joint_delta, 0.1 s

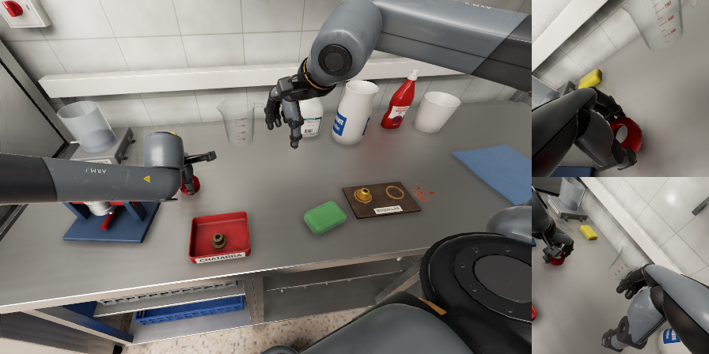R joints 69 104 -50 121 -88 66 -143, 484 -234 232, 0 0 -100, 100 8 0, 67, tips 17 5 124, 27 88 125, 6 88 124, -16 89 121. L joints 104 40 -115 103 57 -50 103, 618 -2 35, -1 0 -100, -100 2 1, 50, tips 16 -12 124, 26 -78 125, 6 -79 124, -13 -42 57. Torso joints 636. Base. Head -24 46. Camera 125 -33 511, 64 -28 -72, -40 -92 0

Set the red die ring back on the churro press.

R499503500501501497499501t500500499i500500500r500500500 L549499525507587422534485t502473495i499515498m500514497r500500500 B500500500 E501500
